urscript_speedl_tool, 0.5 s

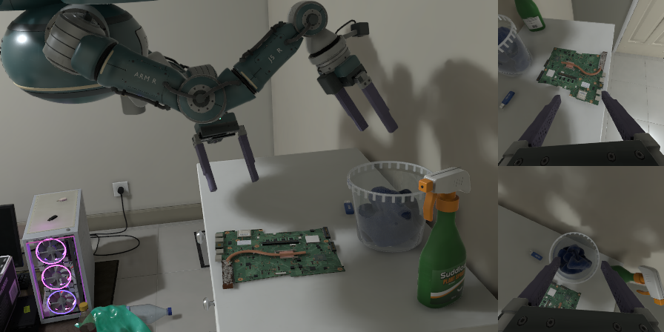R 211 328 997, 53 85 1, 39 -24 -89, 80. L -56 452 1064, 26 79 -56, -91 0 -42, 80. Camera 1512, -2 37 93, 100 6 0

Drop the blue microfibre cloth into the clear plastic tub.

halt
